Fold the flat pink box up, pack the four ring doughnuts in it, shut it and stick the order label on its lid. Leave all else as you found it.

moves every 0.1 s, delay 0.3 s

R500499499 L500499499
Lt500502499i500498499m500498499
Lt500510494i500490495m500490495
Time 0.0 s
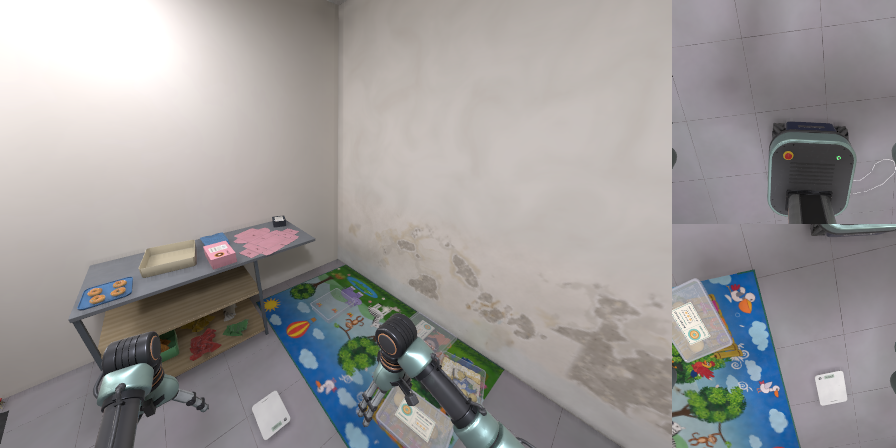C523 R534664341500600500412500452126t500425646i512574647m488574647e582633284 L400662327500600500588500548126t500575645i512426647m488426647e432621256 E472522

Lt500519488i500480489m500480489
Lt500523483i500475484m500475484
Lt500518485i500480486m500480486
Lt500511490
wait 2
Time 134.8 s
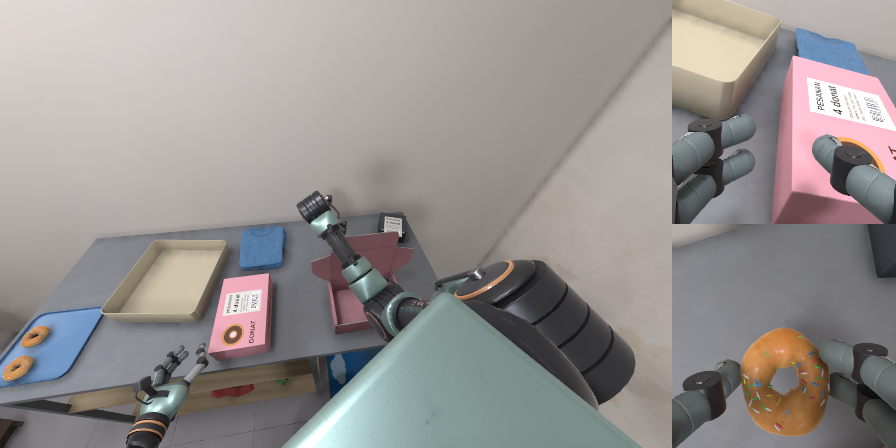C545 R498647392519585550597491478047t500467645i512529646m488532647e536627307 L409662294490535593596479518034t500526646i512475647m488475646e465632178 E462545

hold
hold
hold
hold
R490478496506492504500
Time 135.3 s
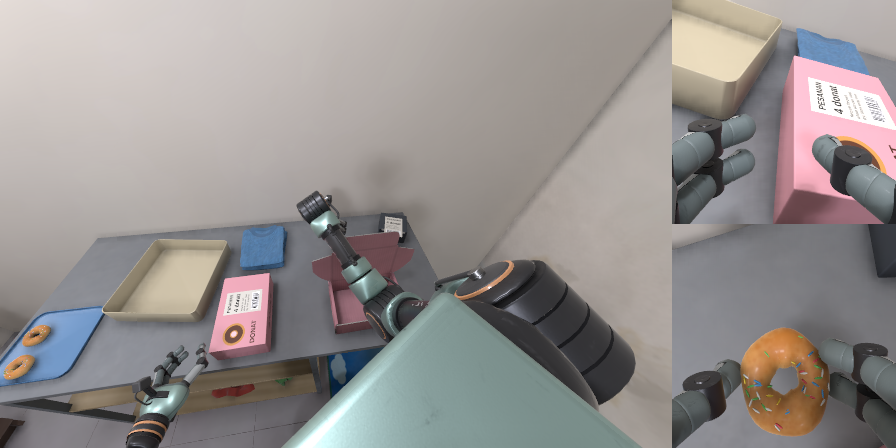C544 R498647392519585550597491478047t500467645i512529646m488532647e536627307 L409662294490535593596479518034t500526646i512475647m488475646e466632179 E462545

R478456492512484507500
R473448483514480509500 L502499500
R474452473512480510500
R477460463508481511500
R480468456504482512500
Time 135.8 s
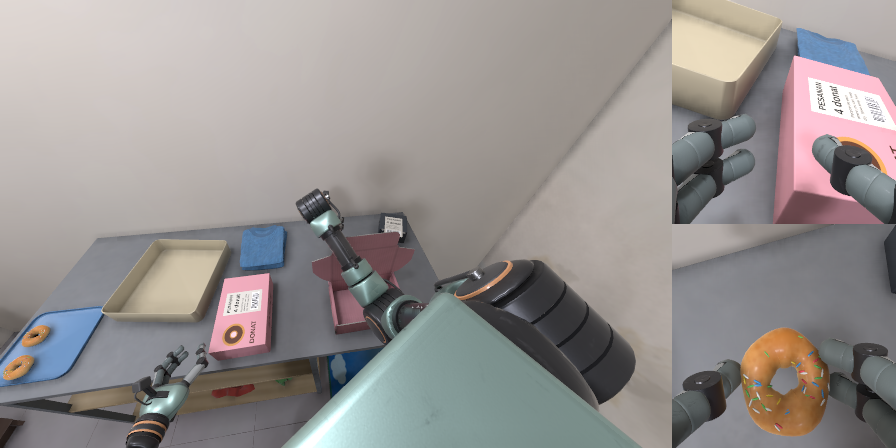C545 R493638390509581558599497488047t500467645i512529646m488532646e536628304 L409662294490535593596479518034t500526646i512475647m488475646e466632178 E462545

R485482450499483511500
R489493445494483511500
R495507443490485509500
R501519444487487507500
R510532451485491503500
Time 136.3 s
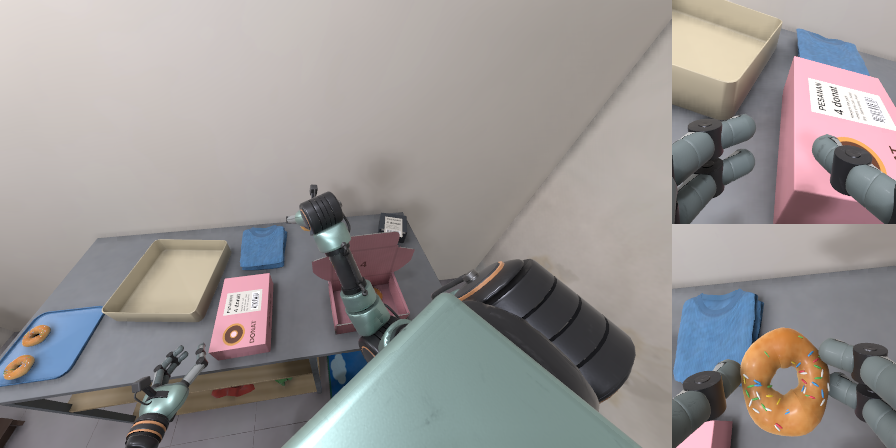C544 R479618370474572564596515522047t500467645i512529646m488532646e533632289 L409662294490535593596479518034t500526646i512475647m488475646e466632179 E462545

R518542458485494500500
R527550471487498495500
R535553482491501492500
R541553494496504490500
R546551502500504488500
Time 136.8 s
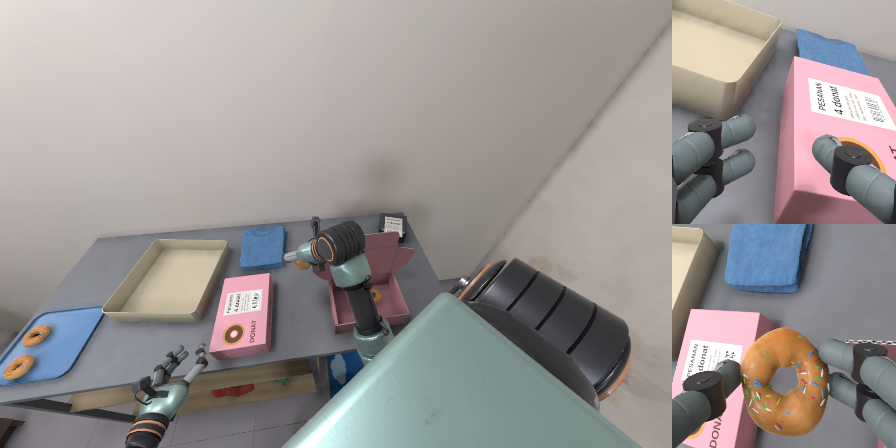C544 R479629341457580541589530535047t500467645i512529646m488532646e540635269 L409662294490535593596479518034t500526646i512475647m488475646e466632179 E462545

R551547509504504486500
R553542513508502486500
R554535518513500486500
R552529520514498486500
R535518515510498491500
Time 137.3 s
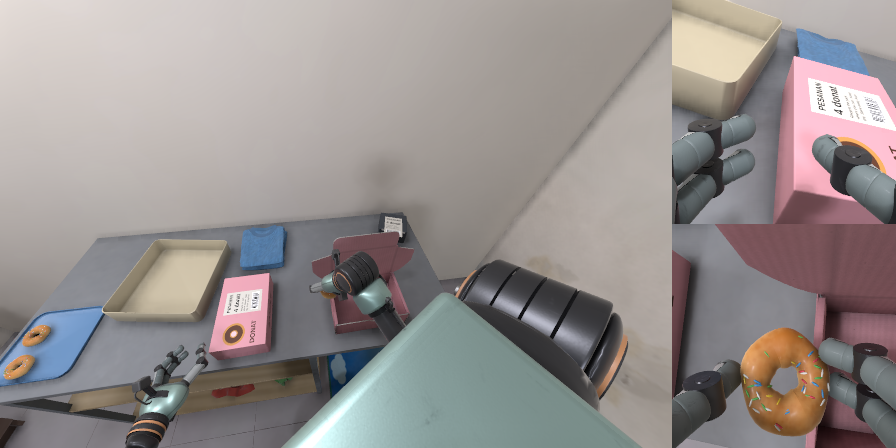C544 R499654337476589537595514529047t500467645i512529646m488532646e565633262 L409662294490535593596479518034t500526646i512475647m488475646e465632179 E462545

hold
L501501501
hold
R502504502
R501518504500500500500
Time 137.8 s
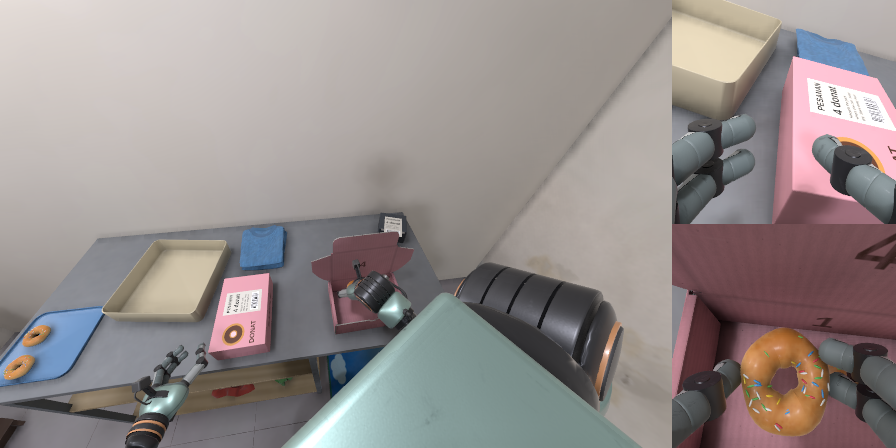C544 R518666344491585552595491531047t500467645i512529646m488532646e584627262 L408662294490535593596479518034t500526646i512475647m488475646e465632179 E462545

R500534506
R499541506
R499538506
R500531505
R501524504
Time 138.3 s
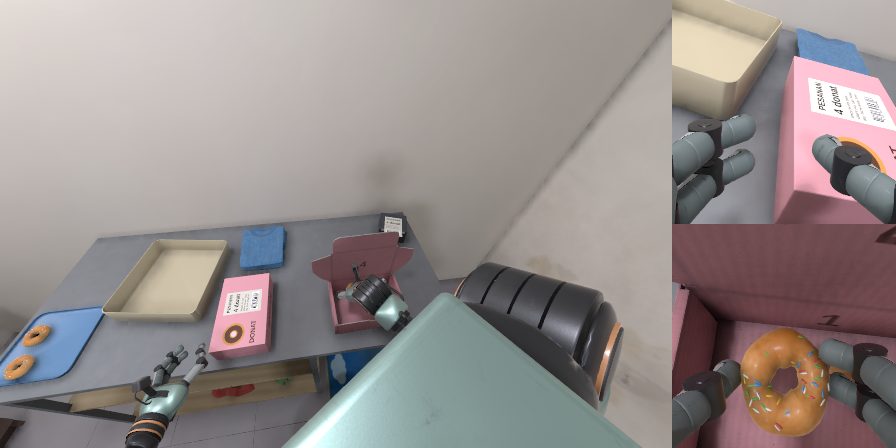C544 R517672345491585552595491531047t500467645i512529646m488532646e581628260 L409662294490535593596479518034t500526646i512475647m488475646e465632179 E462545

R502517502
R502511502t500504500m500496500
R501506501t500501500i500499500m500499500
Rt500499500i500501500m500501500
Rt500498500i500502500m500502500
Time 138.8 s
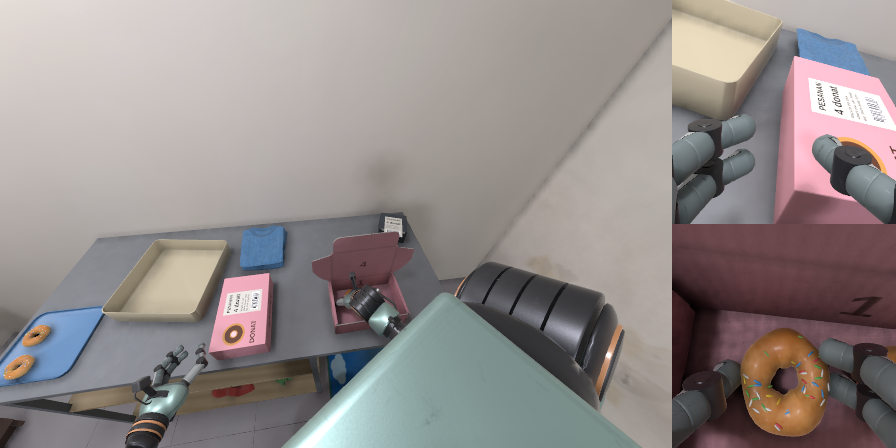C544 R517687347491585552595491531047t500467645i512529646m488532646e577629260 L409662294490535593596479518034t500526646i512475647m488475646e465632179 E462545

Rt500497500i500504500m500503500
Rt500496500i500505500m500504500
Rt500495500i500508500m500505500
Rt500497500m500503500
hold
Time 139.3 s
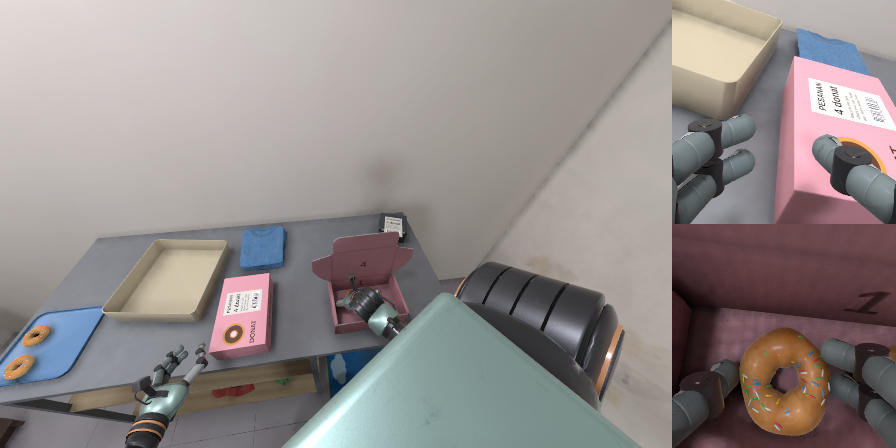C544 R517688347491585552595491531051t500464646i512530647m488534647e577629260 L409662294490535593596479518034t500526646i512475647m488475646e465632179 E462545

hold
hold
hold
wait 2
R502503502
R503503502
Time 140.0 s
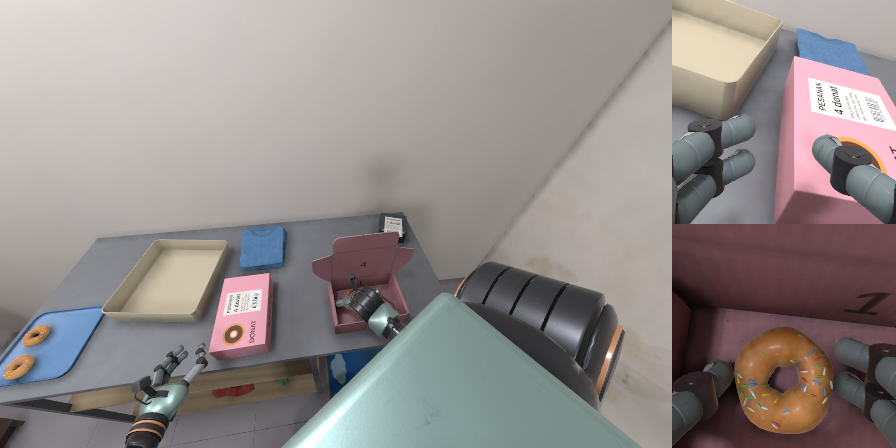C544 R517688347491585552595491531061t500461646i512538646m488538647e577629260 L409662294490535593596479518034t500526646i512475647m488475646e465632179 E462545

hold
R502503501
hold
Rt500501500
R502498500
R502487498
R502474497
R503463496
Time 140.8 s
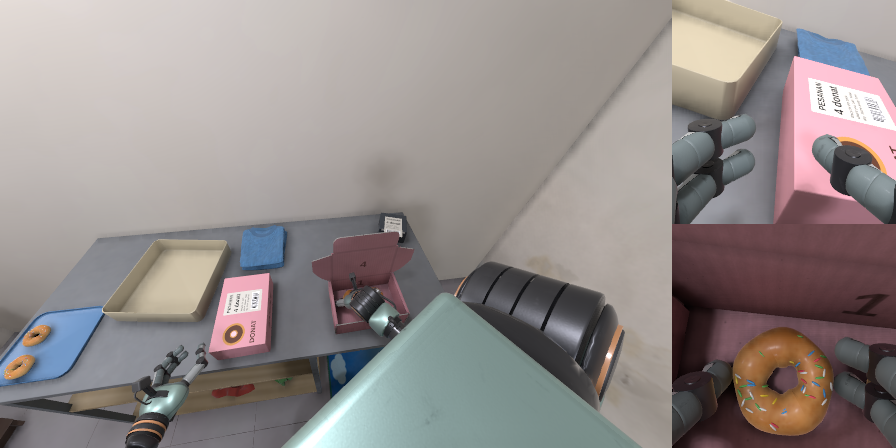C544 R517688348491585552595492531061t500460646i512538646m488538647e577629261 L409662294490535593596479518034t500526646i512475647m488475646e465632179 E462545

R504457496
R504454497
R504456498
R505460500501500500500
R500474499499501499500
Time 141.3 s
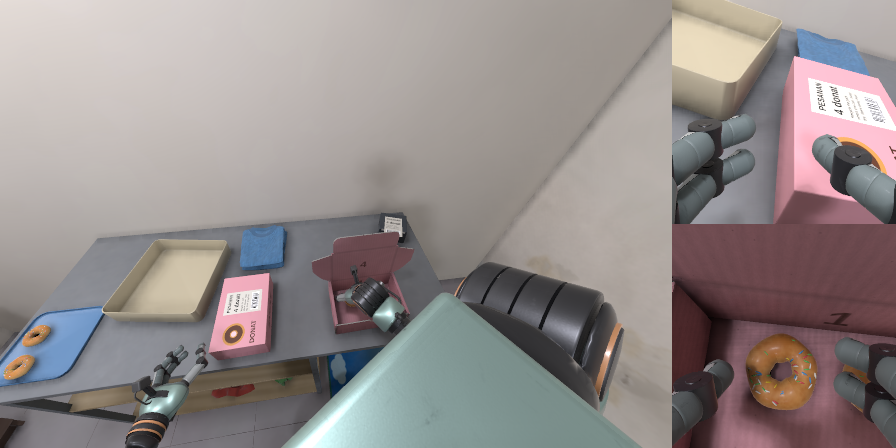C544 R517673345491585552595491531060t500461646i512538646m488538647e581628261 L409662294490535593596479518034t500526646i512475647m488475646e465632179 E462545

R491492494495503497500
R482505489492504496500
R484507490494503496500
hold
R503503502
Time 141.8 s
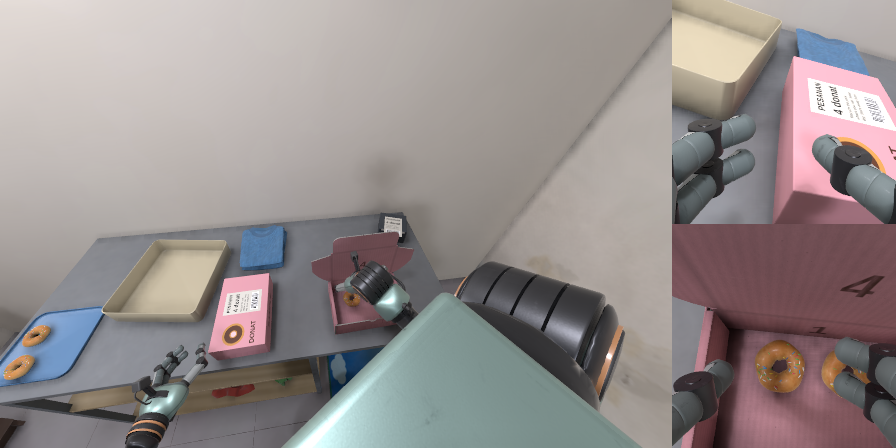C544 R515657343494586550595490529060t500461646i512538646m488538647e577630263 L408662294490535593596479518034t500526646i512475647m488475646e464632179 E462545

R506503504500500501500
hold
hold
hold
hold
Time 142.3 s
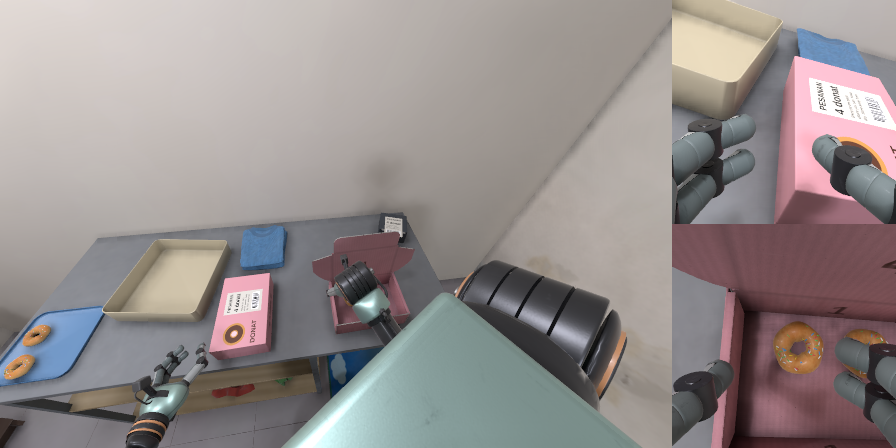C544 R511659340499589545596488527060t500461646i512538646m488538647e562633256 L409662294490535593596479518034t500526646i512475647m488475646e465632179 E462545

R503501503
hold
hold
hold
hold
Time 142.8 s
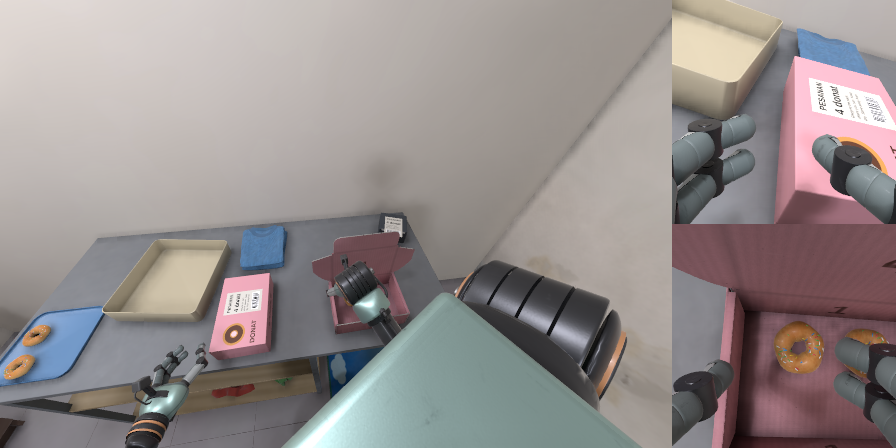C544 R511658339499589545596488527060t500461646i512538646m488538647e562633256 L409662294490535593596479518034t500526646i512475647m488475646e465632179 E462545

B500500504
R503502502 B500499514
B500497528
B500496542
B499495553
B499494563
